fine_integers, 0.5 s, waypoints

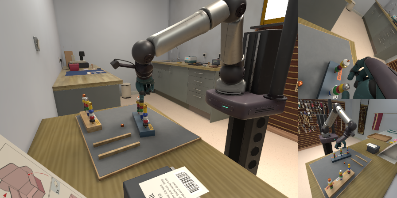R 550 30 121, 0 0 -100, -27 -96 0, 14, tips 17 26 107, 18 67 108, 7 43 69, -10 41 61, -22 40 54. Base. Camera 703 667 334, -27 -92 -30, -96 29 -2
55018,2963,12058,31102,-4353,37,1361,1668,2642,10686,1757,6665,10791,661,4341,6900,-983,4119,6066,-2181,4018,5436,0,0,0

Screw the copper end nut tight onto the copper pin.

55069,2856,12179,31374,-1218,19,1674,1668,2442,10685,1657,6965,10791,661,4341,7400,-986,3949,6485,-2181,4018,5736,-3,-7,0
